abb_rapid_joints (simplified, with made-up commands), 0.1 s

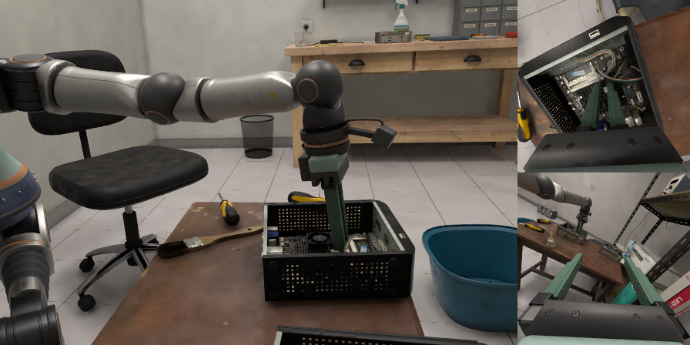R joints 17 9 -17 137 -124 66 -38, 393 21 222, 44 89 -7, 84 -39 38, 80. L joints 78 49 -37 23 -137 91 15, 503 635 54, 8 11 -99, 74 -67 -2, 12. Torso joints 21. Camera 1021 307 358, -89 35 -31, 38 92 -5
T_ROB_R: MoveAbsJ [17.2,9.4,-16.9,136.9,-124.0,65.9,-37.6], v10, fine, tool0;
T_ROB_R: g_MoveTo 80.0;
T_ROB_L: MoveAbsJ [78.0,48.6,-36.6,23.4,-137.2,91.2,15.2], v10, fine, tool0;
T_ROB_L: g_MoveTo 12.0;
Set_torso [21.1];

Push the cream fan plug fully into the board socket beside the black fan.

T_ROB_L: MoveAbsJ [77.8,48.6,-36.6,23.7,-137.2,91.2,15.4], v20, fine, tool0;
